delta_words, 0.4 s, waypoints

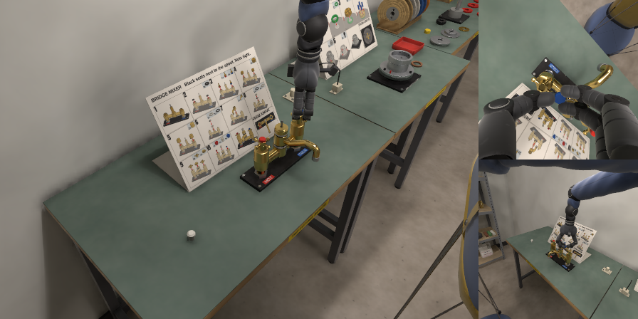R 177 664 902, -1 100 -1, -8 -1 -100, 6, tips 0 -17 159, 15 13 160, -15 11 160. Camera 844, 0 69 73, 100 0 0

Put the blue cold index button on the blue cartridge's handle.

R right 5 down 20 away 36 tipaway 0 close 6t500504498i500493497m500498499
